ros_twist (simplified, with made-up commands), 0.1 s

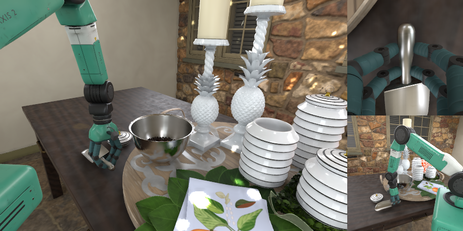R 477 -82 30, -10 -3 -99, -74 67 5, 16, tips 18 -14 146, 18 17 145, -18 13 146, -18 -12 146. Camera -94 -330 449, 93 2 -37, 4 -100 3

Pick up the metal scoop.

twist: {linear: {x: 0.000, y: 0.005, z: 0.060}, angular: {x: 0.00, y: 0.00, z: 0.00}}
gripper: {position: 0.001}
thumb: {thumb_x: 0.000, thumb_y: 0.000, thumb_z: 0.000}
index: {index_x: 0.000, index_y: 0.000, index_z: 0.000}
middle: {middle_x: 0.000, middle_y: 0.000, middle_z: 0.000}
ring: {ring_x: 0.000, ring_y: 0.000, ring_z: 0.000}
